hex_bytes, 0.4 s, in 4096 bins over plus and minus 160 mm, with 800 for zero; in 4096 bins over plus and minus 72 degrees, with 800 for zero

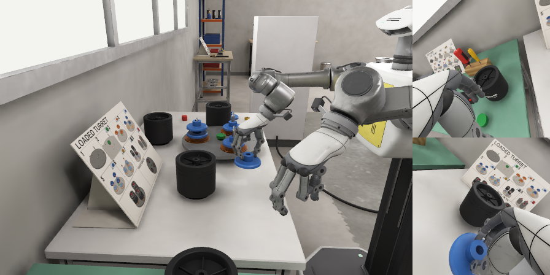R 147 454 954, 0 100 0, -99 0 -14, 31, tips 15 26 134, 26 74 135, 7 72 135, -11 46 60. L 179 333 495, 0 100 0, 87 0 49, 71, tips 12 -8 134, 26 -94 135, 7 -94 136, -11 -44 71. Base. Camera 568, 0 38 93, 100 0 0

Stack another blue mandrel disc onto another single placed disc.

4158165FD8037FC8DDD8E80080080080080080080080080080080080080080080080080080050F800800800800800800800800800800800800800800800
